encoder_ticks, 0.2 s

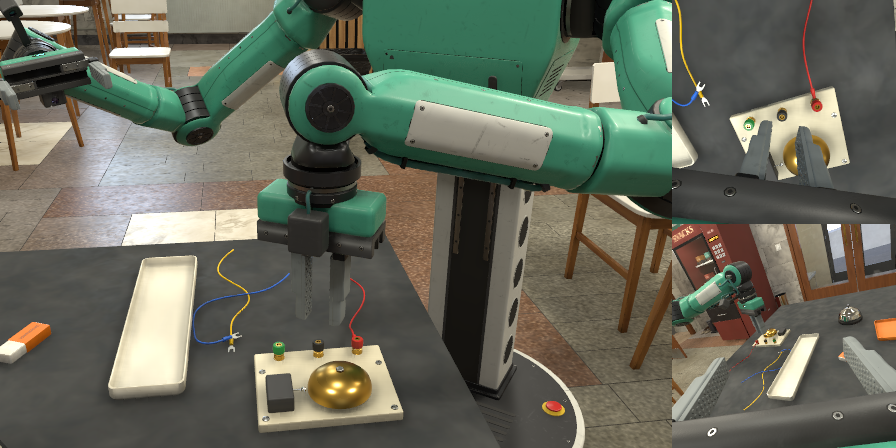R joints 13 47 12 99 121 -69 129, 581 -386 213, 46 89 -7, 88 -46 -13, 110. L joints 70 18 -64 76 -113 102 -118, 681 83 67, 0 -1 -100, -19 98 -1, 24. Torso joints 568. Camera 1165 377 396, -80 -46 -39, -50 87 1
2194,2582,2185,3178,3424,1258,3517,110,2841,2254,1320,2915,759,3214,706,24,568

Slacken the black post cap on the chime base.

2194,2582,2185,3179,3424,1258,3518,110,2844,2249,1314,2910,754,3212,698,23,568
